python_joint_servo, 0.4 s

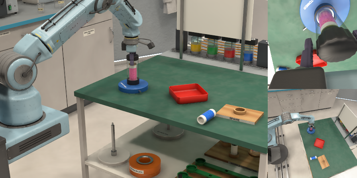R joints 12 57 26 72 -44 67 -122, 696 10 139, 0 0 -100, 86 51 0, 68. Torso joints 556. Base. Camera -799 -1170 762, 73 57 -37, 61 -79 -2
arm.servo_j([0.212, 0.994, 0.446, 1.252, -0.768, 1.167, -2.124])
arm.gripper.move(0.068)
torso.move(0.556)
base.move(0.000, 0.000, 0.000)

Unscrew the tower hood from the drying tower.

arm.servo_j([0.080, 0.963, 0.264, 1.260, -0.568, 1.118, -1.335])
torso.move(0.557)
base.move(0.000, 0.000, -0.001)
